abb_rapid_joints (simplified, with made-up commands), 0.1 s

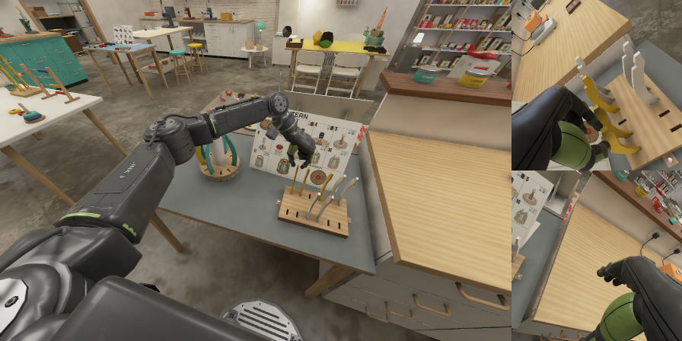R joints -5 102 45 129 92 -93 58, 351 -342 1196, 1 0 -100, 97 -25 1, 96, tips 15 -12 123, 21 106 124, 4 106 125, -13 107 122, -28 104 102. L joints 85 19 -83 64 111 -68 -51, 558 7 993, 1 0 -100, 1 100 0, 7, tips 15 -31 124, 16 -62 126, 7 -43 74, -10 -40 66, -22 -39 60. Torso joints 440. Base. Head 17 46. Camera 100 22 1410, 66 21 -72, 30 -96 0
T_ROB_R: MoveAbsJ [-5.1,101.7,45.1,129.0,92.4,-93.2,58.4], v10, fine, tool0;
T_ROB_R: g_MoveTo 96.0;
T_ROB_R: Set_thumb [15.0,-12.0,123.1];
T_ROB_R: Set_index [21.1,105.7,124.2];
T_ROB_R: Set_middle [4.0,106.3,125.3];
T_ROB_R: Set_ring [-12.5,106.7,121.6];
T_ROB_R: Set_little [-28.1,104.4,102.2];
T_ROB_L: MoveAbsJ [85.3,19.0,-82.6,64.0,110.6,-67.5,-50.9], v10, fine, tool0;
T_ROB_L: g_MoveTo 6.8;
T_ROB_L: Set_thumb [15.2,-30.9,124.1];
T_ROB_L: Set_index [15.6,-62.0,125.7];
T_ROB_L: Set_middle [6.6,-43.4,74.1];
T_ROB_L: Set_ring [-9.9,-40.0,65.9];
T_ROB_L: Set_little [-21.7,-39.1,59.8];
Set_torso [439.8];
Set_base [0.0,0.0,0.0];
Set_head [17.2,45.8];

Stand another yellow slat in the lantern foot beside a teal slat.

T_ROB_L: MoveAbsJ [83.4,19.3,-82.7,64.4,109.5,-65.9,-51.7], v150, fine, tool0;
T_ROB_L: g_MoveTo 6.3;
T_ROB_L: Set_thumb [15.3,-30.9,124.1];
T_ROB_L: Set_index [15.5,-60.9,125.7];
T_ROB_L: Set_middle [6.6,-43.5,74.2];
T_ROB_L: Set_ring [-9.9,-40.1,65.8];
T_ROB_L: Set_little [-21.5,-39.1,59.8];
Set_base [0.1,0.0,0.0];
Set_head [17.1,45.8];
